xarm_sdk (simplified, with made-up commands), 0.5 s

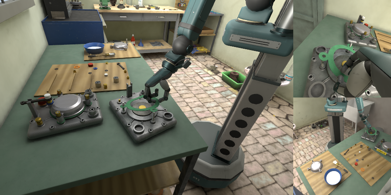R 269 545 872, -32 25 -91, 83 54 -14, 2, tips 18 33 107, 18 58 108, 7 44 67. Base. Camera 77 991 1251, 38 -71 -59, -86 -51 6
arm.set_servo_cartesian([269.4, 545.5, 871.7, -171.0, -22.7, 119.7])
arm.set_gripper_position(19)
arm.move_thumb(17.7, 33.5, 106.6)
arm.move_index(18.4, 57.6, 107.7)
arm.move_middle(6.6, 43.7, 66.7)
base.move(0.0, 0.0, 0.0)

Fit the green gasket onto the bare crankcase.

arm.set_servo_cartesian([269.0, 545.7, 865.8, -171.1, -22.7, 119.7])
arm.set_gripper_position(0)
arm.move_thumb(18.4, 35.5, 105.5)
arm.move_index(18.6, 54.6, 106.2)
arm.move_middle(6.6, 43.8, 66.0)
base.move(0.3, 0.0, 0.0)
